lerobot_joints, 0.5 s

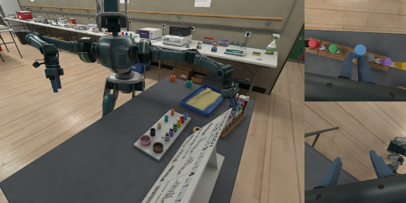R joints 127 57 -117 117 -79 80 -54, 427 -243 913, 18 0 -98, -92 -35 -17, 60. L joints 70 87 -67 63 74 -65 28, 418 759 856, 32 39 -86, 76 -65 -1, 12. Torso joints 256. Base. Camera 1140 371 1333, -83 -8 -55, -10 99 1
{"right_j1.pos": 126.9, "right_j2.pos": 56.7, "right_j3.pos": -117.2, "right_j4.pos": 117.2, "right_j5.pos": -79.0, "right_j6.pos": 79.6, "right_j7.pos": -54.4, "right_grip.pos": 55, "left_j1.pos": 69.8, "left_j2.pos": 87.1, "left_j3.pos": -67.2, "left_j4.pos": 63.4, "left_j5.pos": 73.5, "left_j6.pos": -64.8, "left_j7.pos": 28.5, "left_grip.pos": 11, "t1.pos": 256.1, "forward.pos": 0.0, "left.pos": 0.0, "turn_left.pos": 0.0}

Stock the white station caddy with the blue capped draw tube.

{"right_j1.pos": 126.9, "right_j2.pos": 56.7, "right_j3.pos": -117.2, "right_j4.pos": 117.2, "right_j5.pos": -79.0, "right_j6.pos": 79.6, "right_j7.pos": -54.4, "right_grip.pos": 55, "left_j1.pos": 68.5, "left_j2.pos": 91.6, "left_j3.pos": -67.0, "left_j4.pos": 77.9, "left_j5.pos": 71.1, "left_j6.pos": -67.7, "left_j7.pos": 39.4, "left_grip.pos": 9, "t1.pos": 256.1, "forward.pos": 0.0, "left.pos": 0.0, "turn_left.pos": 0.0}
